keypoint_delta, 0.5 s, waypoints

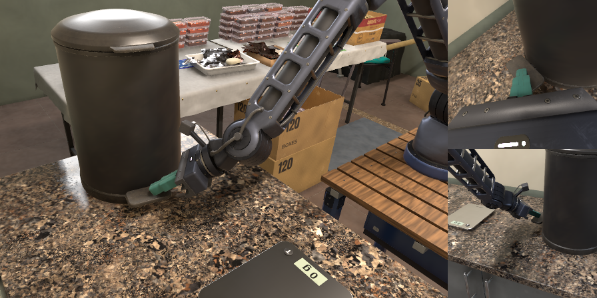R -124 477 614, -83 56 3, 4 0 100, 0. Camera 537, 2 52 85, 100 -4 0

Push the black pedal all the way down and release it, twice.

R501528500500500500500500500
